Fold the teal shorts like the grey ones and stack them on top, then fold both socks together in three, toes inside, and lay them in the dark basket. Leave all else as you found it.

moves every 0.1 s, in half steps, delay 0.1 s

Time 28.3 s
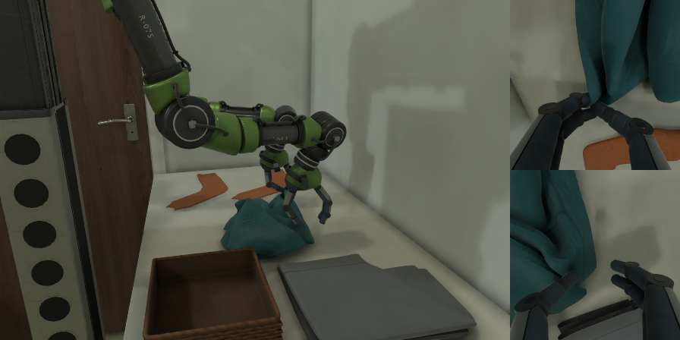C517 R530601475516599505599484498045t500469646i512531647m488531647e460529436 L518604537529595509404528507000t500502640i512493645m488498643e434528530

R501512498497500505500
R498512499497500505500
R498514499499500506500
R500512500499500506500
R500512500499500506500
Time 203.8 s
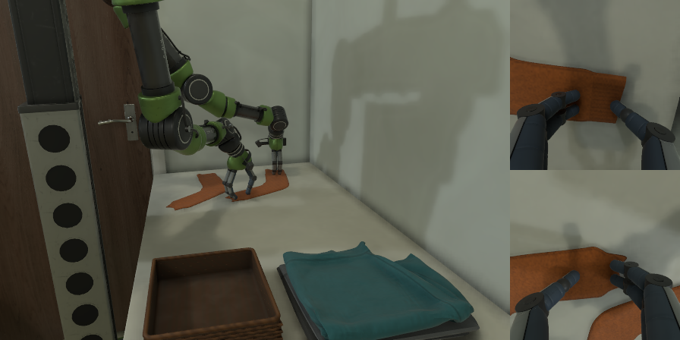C517 R482613562500600500418500443043t500469645i512530647m488529647e443539470 L517613630500600500495500600043t500531645i512470646m488470646e445525578

R499498497 L499498497
Rm500501500
hold
Rm500501499 Lt500499500
hold
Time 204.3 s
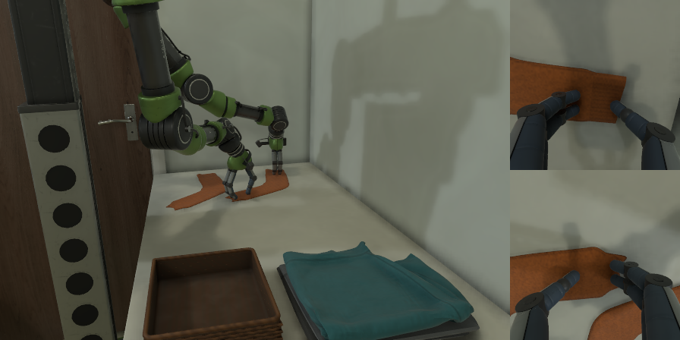C517 R482613562500600500418500443043t500470645i512529647m488529647e443539470 L517613630499600500495500600043t500531645i512471646m488471646e445525578

hold
R499500497 Lm500500501
R499502497t500501500 L496500498
R499504497m500500501 L496502498
R499506497
Ri500499500 L497504496t500499500m500502500
R501506498t500510497i500492498m500493498 Lt500491498i500506499m500507498
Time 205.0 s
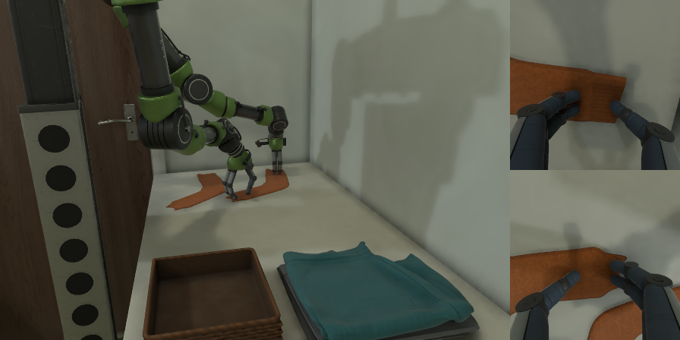C517 R482613561500600500418500443043t500470645i512530647m488529647e443539470 L517613630500600500495500600042t500530645i512471646m488471647e445525578

R503504499t500519494i500485496m500486496 L498504495t500483495i500513497m500514496
R504504500t500526490i500479494m500480494 L498504495t500475491i500520495m500520494
R504502502t500521492i500482495m500483495 L499502493t500479492i500518495m500519495
R504502502t500514495i500487497m500487497 L499500493t500486494i500514496m500514496
R502502501t500506500i500493499m500493499 L499498493t500494499i500508499m500508499
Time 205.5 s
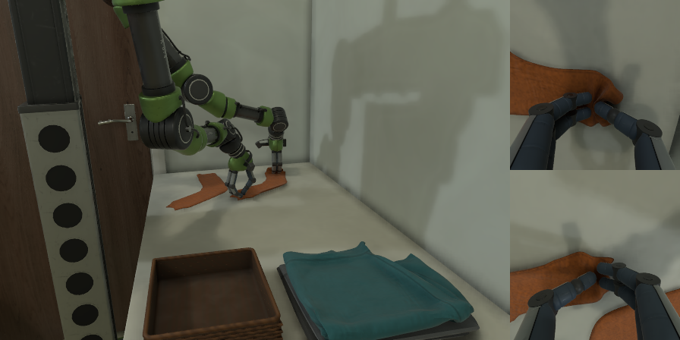C517 R483614562500600500418500443000t500495637i512509641m488511641e443539471 L517614629499600500495500600000t500506637i512489642m488490642e445525578

R502502501t500499503i500498501m500498501 L499500493t500500503i500502501m500502501
R504502502t500496504i500501502m500501502 L499502493t500502504i500499502m500501502
R504504502t500495505i500502503m500502503 L499504493t500502503m500500501
R504506502 L497504492t500501502i500500501m500501501
R504506500 L497504492t500501502
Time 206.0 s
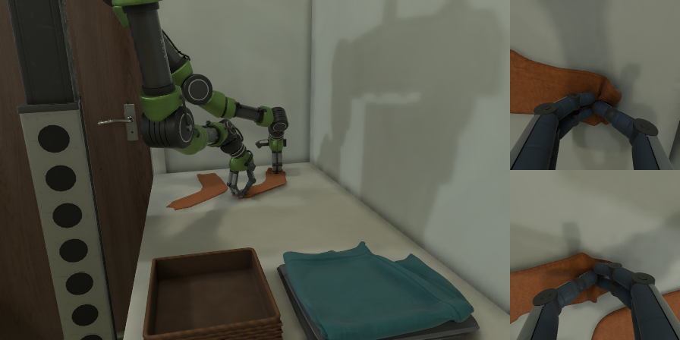C517 R483614563500600500418500443000t500494641i512507643m488508643e444539472 L517614628500600500495500600000t500507641i512491643m488491644e445525578

R504506500t500502500i500498501m500498501 L497504492t500497500i500503500m500504499
R504506500t500504499i500496500m500496500 L499506493t500490496i500508498m500509497
R504506500t500508496i500493498m500493498 L497506492t500487493i500511496m500512495
R504504500t500512494i500491496m500490496 L497506492t500486493i500512495m500513494
Rt500513493i500489496m500489496 L497504492m500513494
